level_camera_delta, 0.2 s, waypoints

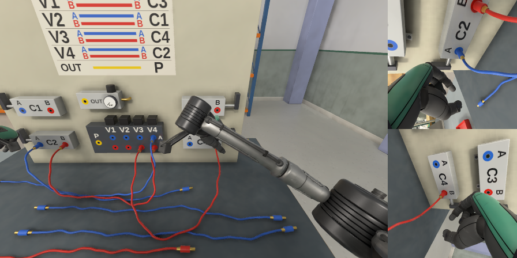R 83 292 437, 60 79 14, -21 -2 98, 11, tips 15 29 124, 15 65 126, 6 44 74, -10 40 66, -22 39 59. L -682 341 474, -61 79 1, 1 2 -100, 11, tips 15 -29 124, 15 -65 125, 7 -44 75, -10 -40 66, -21 -39 59. Base. Head 0 22. Camera 501, 0 46 89, 100 0 0

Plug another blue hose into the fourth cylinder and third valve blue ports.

R500501500500500500499t500500500i500500500m500500500r500500500l500500500 L500500500500500500501t500500500i500500500m500500500r500499500l500500500 B501505500
